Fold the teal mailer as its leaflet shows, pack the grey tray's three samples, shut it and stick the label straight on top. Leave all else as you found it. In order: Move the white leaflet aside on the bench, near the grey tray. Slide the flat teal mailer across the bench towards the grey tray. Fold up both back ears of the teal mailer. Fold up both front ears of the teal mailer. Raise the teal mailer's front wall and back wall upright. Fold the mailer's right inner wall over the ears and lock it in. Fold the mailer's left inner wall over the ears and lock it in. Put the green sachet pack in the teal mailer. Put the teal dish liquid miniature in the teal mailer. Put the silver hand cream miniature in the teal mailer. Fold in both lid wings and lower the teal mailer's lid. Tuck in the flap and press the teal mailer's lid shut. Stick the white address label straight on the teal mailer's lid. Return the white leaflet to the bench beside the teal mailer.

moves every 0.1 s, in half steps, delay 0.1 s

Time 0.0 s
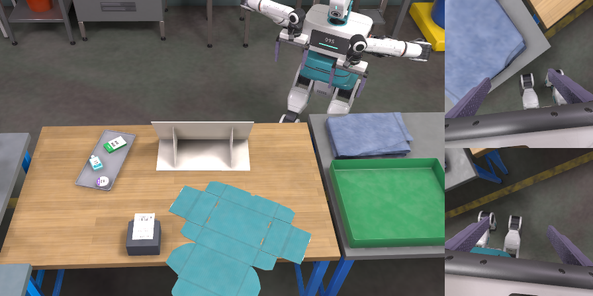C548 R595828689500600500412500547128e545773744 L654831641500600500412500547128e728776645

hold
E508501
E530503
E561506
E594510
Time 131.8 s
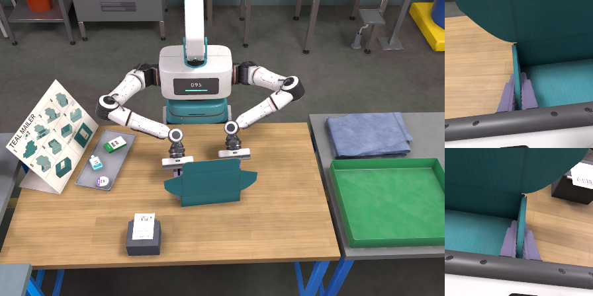C548 R465869510509564424401500488009e390802577 L525868521509568427401499487010e581789593

L511506486
L506506492
L502506496496498498500
hold
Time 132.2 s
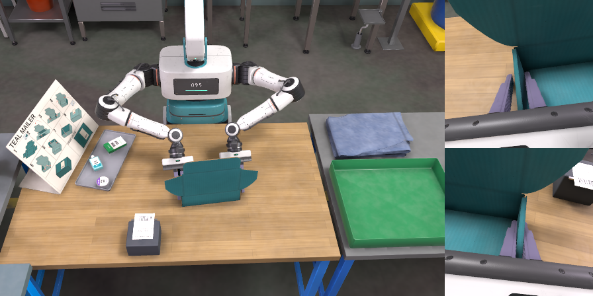C548 R466869510511564424401500485009e389802577 L526869519510567426401499486026e581789593

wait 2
L502502496500498500484
hold
L502502496500500500500
hold
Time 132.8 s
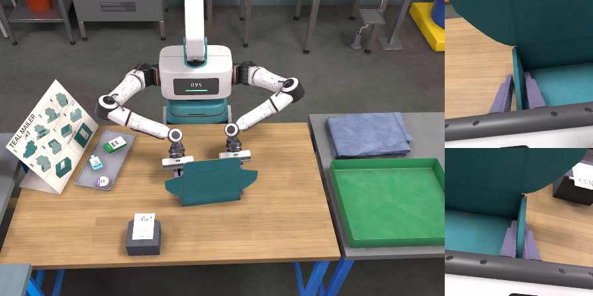C548 R466869510511564424401500485009e389802577 L526869519510567426401500486026e581790593

L502502498
L506502496500498498497
L504502496
hold
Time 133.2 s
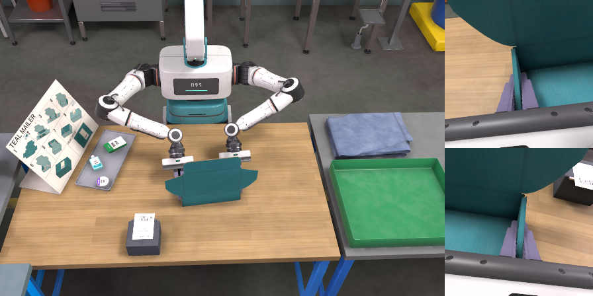C548 R466869510512564424401500485009e389802577 L526869519510567426401500486010e581790592

hold
hold
hold
hold
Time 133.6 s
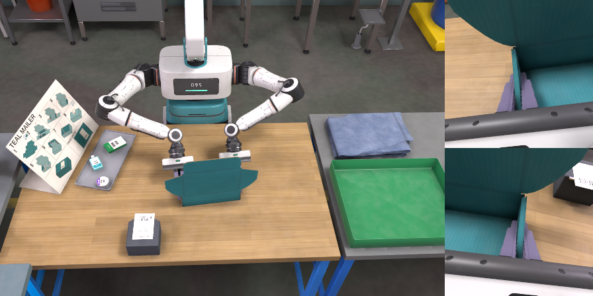C548 R466869510512564424401500485009e389802577 L526869519510567426401500486010e581790592

hold
hold
hold
L504504496496500500500
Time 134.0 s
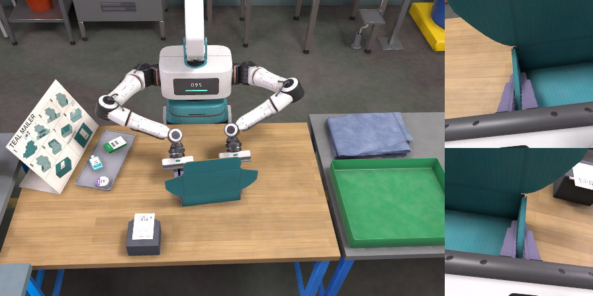C548 R466869510512564424401500485009e389802577 L526869519511567426401500486009e581790592

L506508496492500500500
L508514494488498498500
L510522494484498497500
L512532496484500497500e498526490
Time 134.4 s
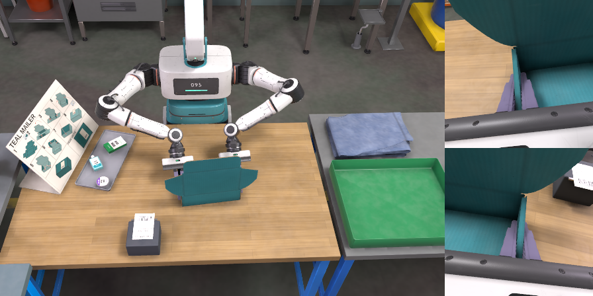C548 R466869510512563423401500485009e389802577 L526869519511564424401500486010e581791592

L512542498486500497500
L512544500486500497500
hold
hold
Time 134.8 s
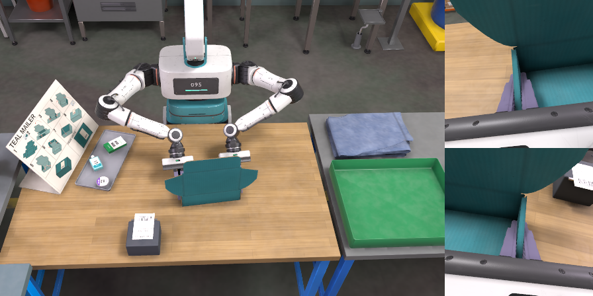C548 R466869510512563423401500485009e389802577 L526869518511561422401500486010e580791592

L514542503
R498520496492496498504
R496522496490498498500 L512536502492498498500
R492526496490500498500 L510528502
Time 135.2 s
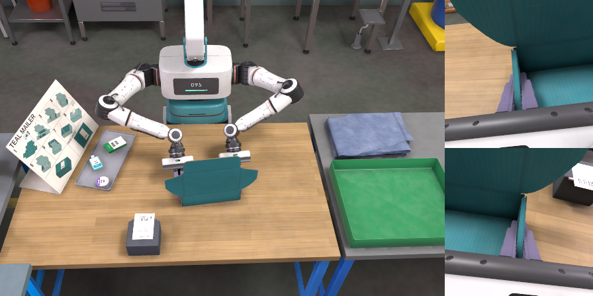C548 R466869510511563423401500485009e389802577 L526869518511562423401500486010e580790592

R490532496486500497500 L510522500492500500500
R490538496 L508516498
L508516498490500498500
R490538498488500500513 L508514498492500498516
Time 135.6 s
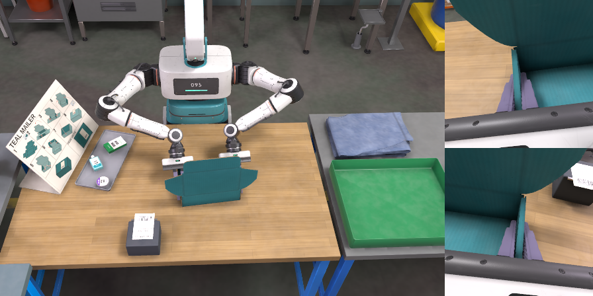C548 R466869510512562423401501486013e389803577 L526869518511563423401499486010e580790592

R492528498494500500500 L508512498496500498500
R494516498500500500500 L506508500500500500500
R496502498502500502500 L506502500504500500500
R498494496504500502500 L502498500506500500500
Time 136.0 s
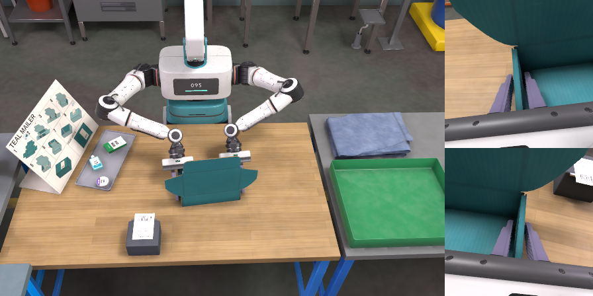C548 R466870511510567427401500486026e390801577 L526870519511566426401500485026e580789592

R502492498502498500500 L500494498504500502500
L498496500
hold
hold
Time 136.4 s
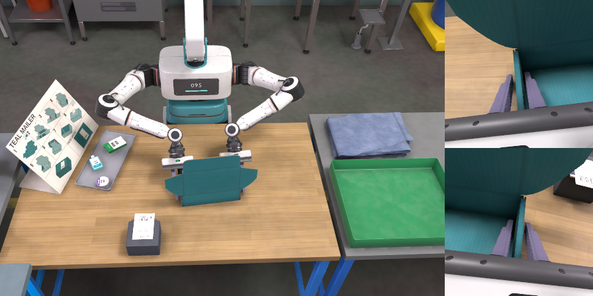C548 R466869511510568428401500486026e389800577 L526869519511568427401500485026e581789593

hold
hold
L500500502
hold
L498500502
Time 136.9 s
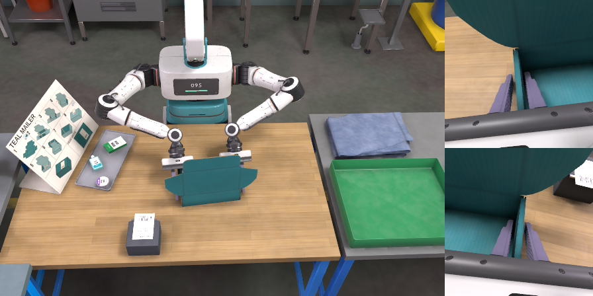C548 R466869511511568427401500486026e389800577 L526869519511568427401500485026e581788593

hold
hold
hold
R500496500 L500498500
R500486500e500482500 L500486500e500482500
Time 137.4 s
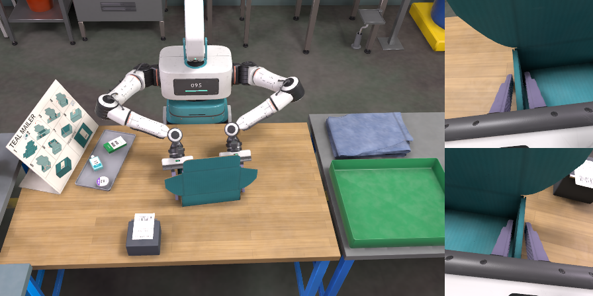C548 R466869511511568427401500486026e389800577 L526869519511568427401500485026e581788593

R500472500e502468500 L502470500e498466500
R500458500e500458500 L500458500e500458502
R500452500e500456502 L500452500e502458502
R500452500e500456500 L500452498e502456502
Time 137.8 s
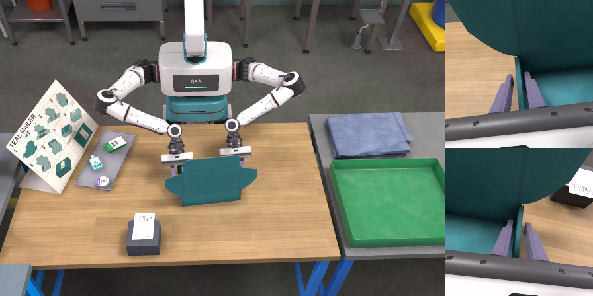C548 R466860510511568427401500485026e389792578 L526860519511568427401500485026e581780594

R500456500e500458500 L500456500e500456500
R500460500e500458500 L500460500e500458500
R500462500e500462500 L500462500e500460500
R500464500e500464500 L500464500e500462500
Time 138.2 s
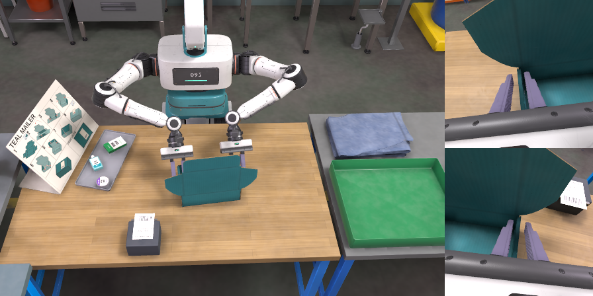C548 R466850511511568427401500486026e389782578 L526850519511568427401500485026e581770594

R500466500e500464500 L500464500e500464500
R500466500e500464500 L500466500e500464500
R500472500e500468498 L500472500e500468496
R500486500e502480498 L500486500e498480494
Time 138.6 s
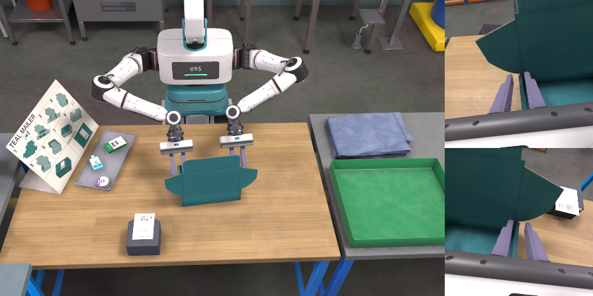C548 R466843511511568427401500486026e389775578 L526843519511568427401500485026e581762593

hold
hold
hold
hold
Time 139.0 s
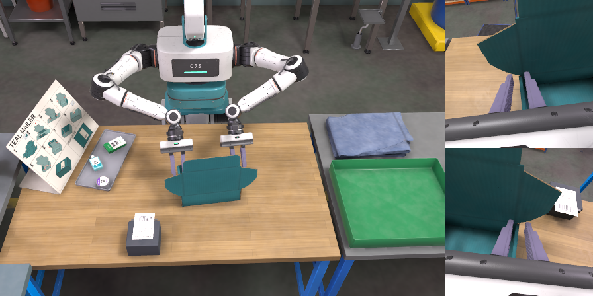C548 R466843510511568427401500486026e390774577 L526843519511568427401500485026e581762593

R459500526510514500540 L513482525512476502503
R418502553520526501540 L524466549526452507500
R403502566524530501540 L524458555530442511500
R407504570524532501540 L526458547529440513500
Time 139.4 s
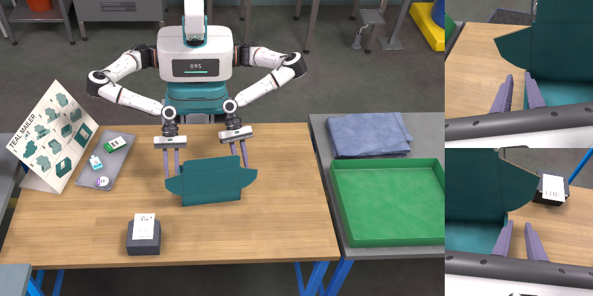C548 R452843520500576435400500501027e382772581 L530837527526578443409499457029e577756593

R413506570524532499540 L527460535527442515500
R413508573526532497529 L523456527525442519500
R413510574526532495500 L519456519521442521500
R415510577524532495500e442498548 L520456509519442523500
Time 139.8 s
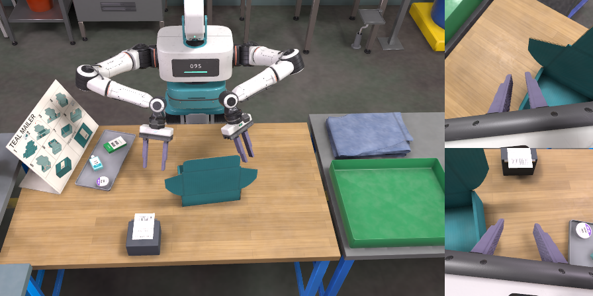C548 R433845536488587451403501524078e370771590 L536827533532591473437499422029e575753593

R417512579524532493500e446502552 L520456497517442527500
R417514581524532493500e440510560 L519454487513442529500
R419518581522530491500e439520568 L519454477511442528500
R421520583522532489500e439526578 L519454467507444528500
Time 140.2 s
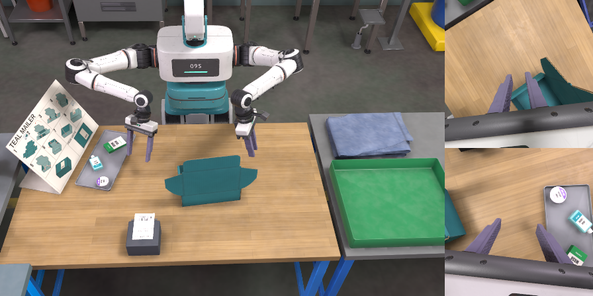C548 R415848553485594470411501546078e357773603 L540817531518598496477500403029e574754593

R422520585522532489500e442530586 L520454455503444528500
R424520587521532487500e446538598 L518454451499446526500
R426522587519530485500 L509470468497466516500
R426526589519530485500
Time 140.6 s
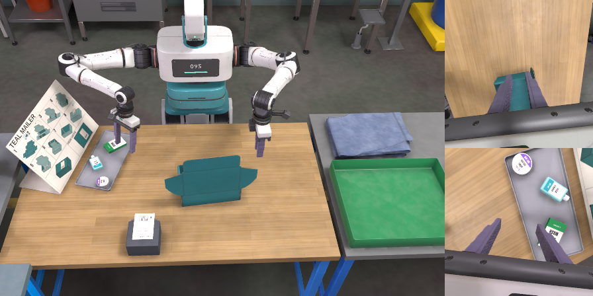C548 R398853572491599487425501566078e344782626 L543808522500600500513500401029e571755590

R430528591519530485500 L502500498
R438524588517528485500 L502500498500500500500
R464514555510518490500
R487506517
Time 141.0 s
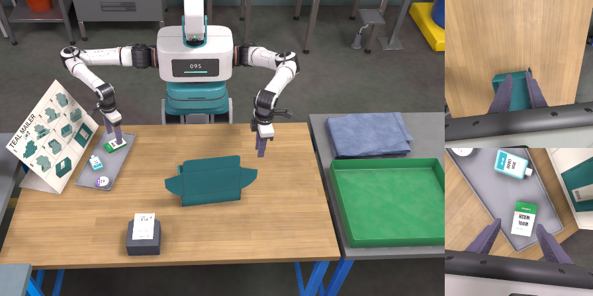C548 R386857589501600499439501579078e341792650 L543808522500600500514500401029e571755590

hold
R500500498502500502500
hold
R500500500
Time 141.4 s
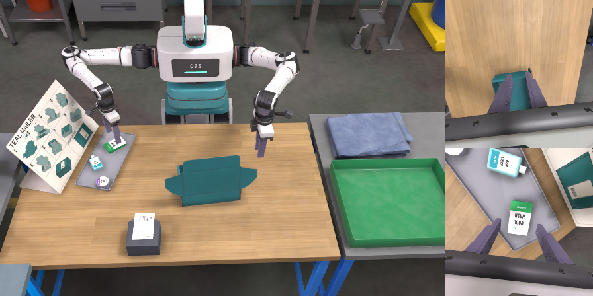C548 R386858589500600500439500579078e341792649 L543808522500600500514500401029e571755590

hold
hold
hold
R500498500
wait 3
R498530500
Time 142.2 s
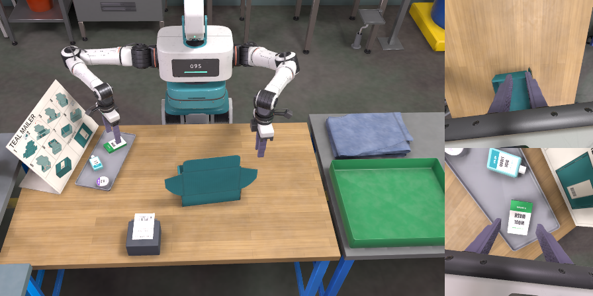C548 R385857589500600500439500579078e341792649 L543808522500600500514500401029e571755590

R496558500
R496558502
R498544500500500500497
R500530500
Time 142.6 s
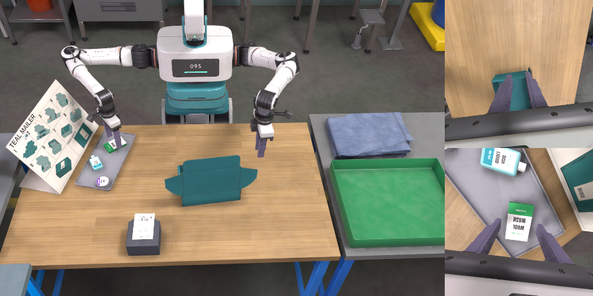C548 R385868589500600500439500579078e341791649 L543808522500600500514500401029e571755590

R500520500
hold
R500502500498500500497
hold
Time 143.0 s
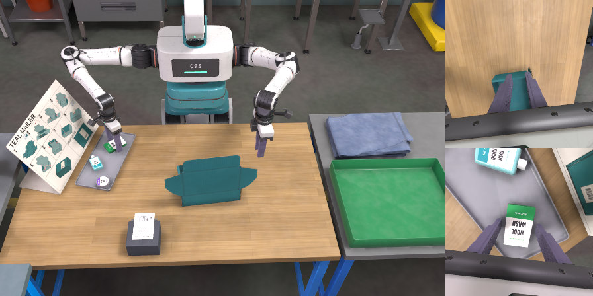C548 R385871589500600500439500579072e341791649 L543808522500600500514500401029e571755590

R502500500500500500497
hold
R500500500500500500497
hold
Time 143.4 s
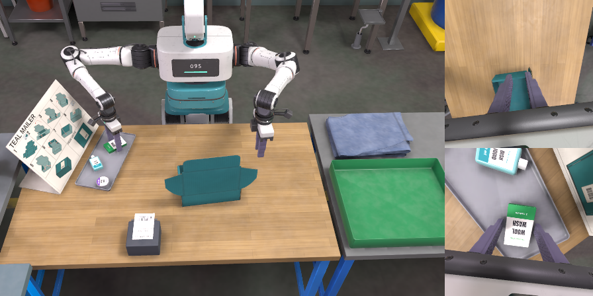C548 R385872589500600500439500579066e341791649 L543808522500600500514500401029e571755590

R500500500500500500497 L500498500
R500500500
R500500500500500500497
hold
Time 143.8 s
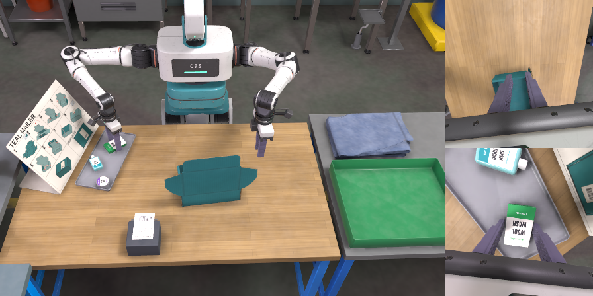C548 R385872589500600500439500579060e341791649 L543808522500600500514500401029e571755590

R500500500500500500497
hold
R500500500500500500497
hold
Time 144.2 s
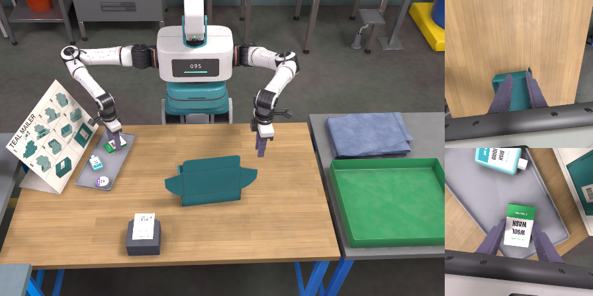C548 R385872589500600500439500579056e341791649 L543808522500600500514500401029e571755590

R500500500500500500497
hold
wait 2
R500492500
R500482500
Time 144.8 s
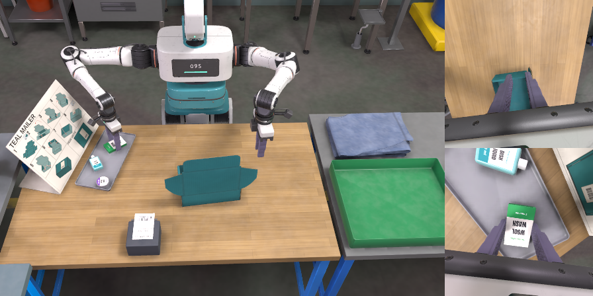C548 R385871589500600500439500579055e341791649 L543808522500600500514500401029e571755590

R500468500
R504456490500498500500
R525454439502488500500
R547456384502478500500e518450355
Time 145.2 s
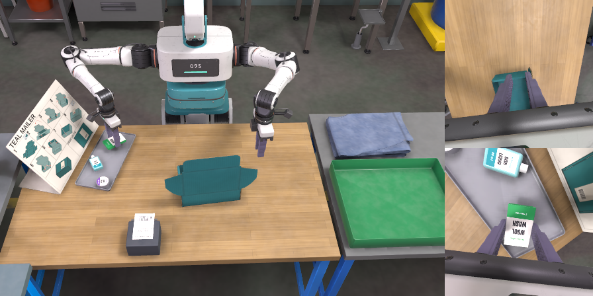C548 R387862584500600500436500577055e341789643 L543808523500600500514500401029e571755590

R566458363500474500500e537434337
R572458365498474500500
R575462375498472500500
R581468383500472500500
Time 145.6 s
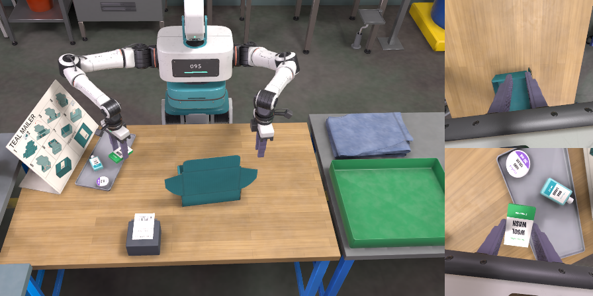C548 R402853555500600501422499562055e352777609 L543808522500600500514500401029e571755590

R586472393498472500500
R588474406498472498500
R589476420498472498500
R591482430498472500500e589486436
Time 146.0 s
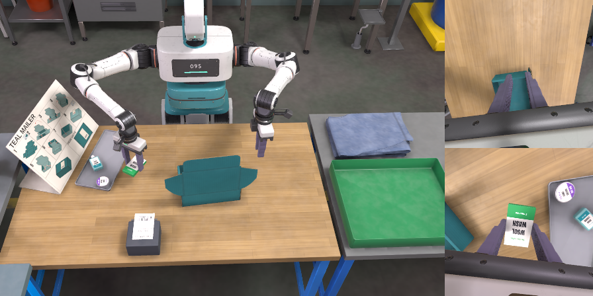C548 R422847534500600501410499545055e371772588 L543808522500600500514500401029e571755590

R590486446498472500500
R592490460498474500500
R591494476498474500500
R593496488498472500500
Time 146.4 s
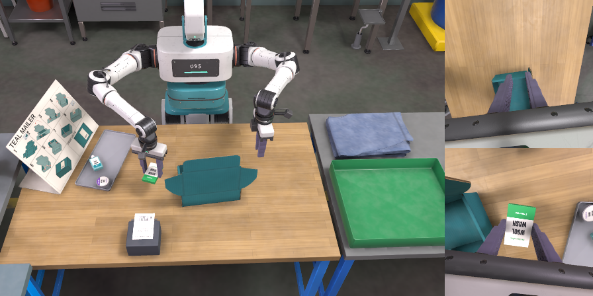C548 R442844524499600501403499525055e390771578 L543808522500600500514500401029e571755590

R598500500498472498500
R608502506498472498500
R616504511500472500500
R624506513500472500500e601506486
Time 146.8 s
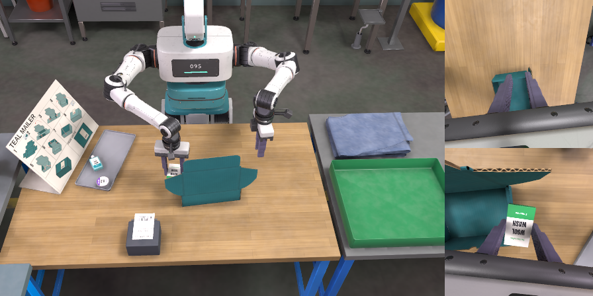C548 R466845525500600501400500503055e408773573 L543808522500600500514500401029e571755590

R629510515498474500500e608506494
R627516515498476500500e612514503
R588546512500484498500
R540580506500494498500
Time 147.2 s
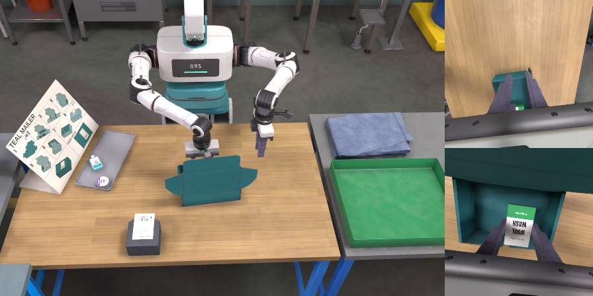C548 R491850529499600501401499486055e431777572 L543808522500600500514500401029e571755590

R510596500
R502590500
R500566500
R500538500 L500500500
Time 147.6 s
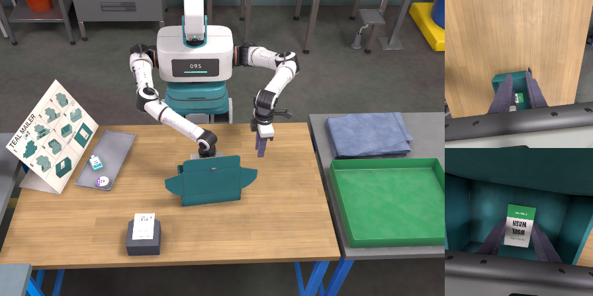C548 R493869529500600501401500486055e433787572 L543808522500600500514500401029e571755590

R498520498
R498510498
hold
R500500500
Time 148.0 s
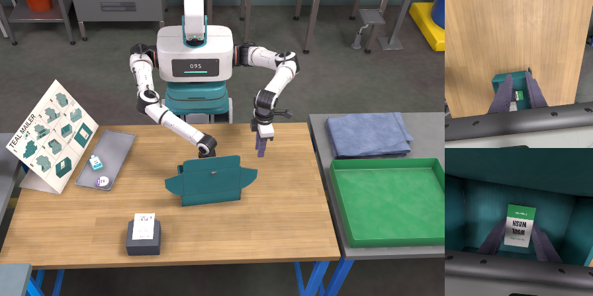C548 R493872529500600500401500486055e433789572 L543808522500600500514500401029e571755590

hold
hold
R500500500500500500509
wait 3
R500484500
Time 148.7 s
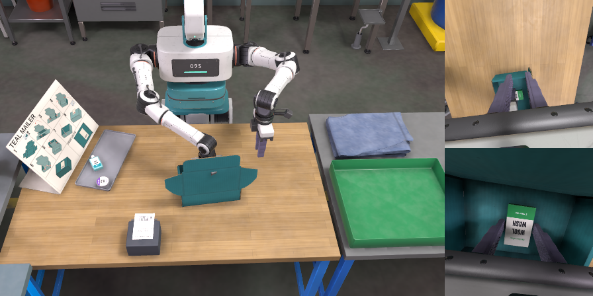C548 R493872529500600500401500486064e433789572 L543808522500600500514500401029e571755590

R500452500
R500416500
R500388500
R478394497498512500500
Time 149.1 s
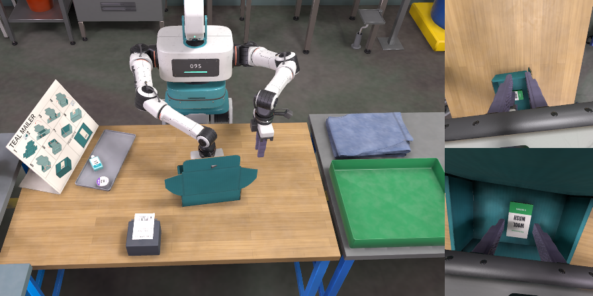C548 R493855529500600500401500486064e432780572 L543808522500600500514500401029e571755590

R430436491496538500500
R394474488494558500500e402462500
R384488487492566502500
R388490489492566504500
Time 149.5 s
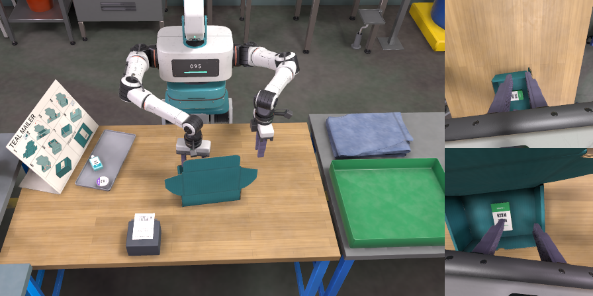C548 R473845526499600495403500524064e413770573 L543808522500600500514500401029e571755590

R392490490494566504500
R392494490494566504500
R394498490494566506500
R396500494496566508500
